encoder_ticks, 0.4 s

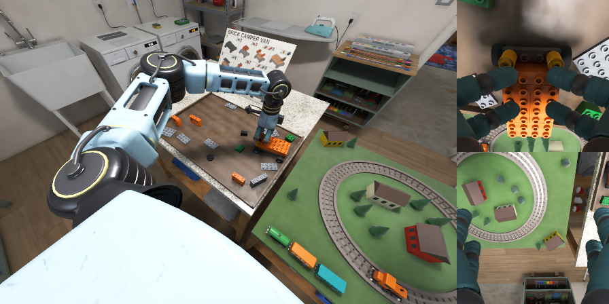R joints 132 7 -119 29 -50 115 111, 546 -166 1301, 0 0 -100, 0 100 0, 112, tips 19 -66 131, 19 66 131, -19 66 131, -19 -66 131. L joints 97 43 -105 88 -84 79 57, 528 209 950, 0 -2 -100, 97 23 0, 22, tips 18 18 110, 19 -20 109, -19 -20 109, -19 20 109. Torso joints 716. Base. Head 40 53. Camera 112 48 1408, 46 39 -80, 64 -76 0
3545,2122,695,2382,1479,3360,3314,112,19,-66,131,19,66,131,-19,66,131,-19,-66,131,3148,2536,855,3050,1092,2943,2699,22,18,18,110,19,-20,109,-19,-20,109,-19,20,109,716,0,0,2048,2505,2647

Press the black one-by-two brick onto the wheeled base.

3545,2123,695,2383,1479,3360,3314,112,19,-66,131,19,66,131,-19,66,131,-19,-66,131,3079,2742,910,3061,1164,2773,2660,17,18,17,109,19,-17,109,-19,-17,109,-19,18,109,716,0,0,2048,2504,2647
